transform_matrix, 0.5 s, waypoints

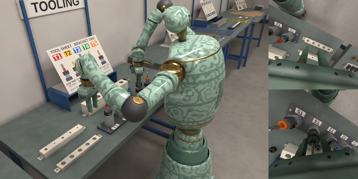R 349 -14 964, 0 1 -100, -50 86 1, 41. L 368 457 1064, 0 0 -100, 0 100 0, 30. Base. Camera -165 1118 1602, 38 -79 -48, -91 -42 -4
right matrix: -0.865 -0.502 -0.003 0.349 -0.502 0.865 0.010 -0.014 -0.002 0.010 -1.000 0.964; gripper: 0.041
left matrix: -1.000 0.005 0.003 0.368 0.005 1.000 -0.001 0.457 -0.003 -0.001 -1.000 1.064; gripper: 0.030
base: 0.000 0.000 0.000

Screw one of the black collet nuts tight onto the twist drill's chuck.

right matrix: -0.850 -0.527 0.010 0.351 -0.527 0.850 -0.002 -0.015 -0.008 -0.006 -1.000 0.964; gripper: 0.053
left matrix: -1.000 0.004 0.003 0.368 0.004 1.000 0.000 0.456 -0.003 0.000 -1.000 1.064
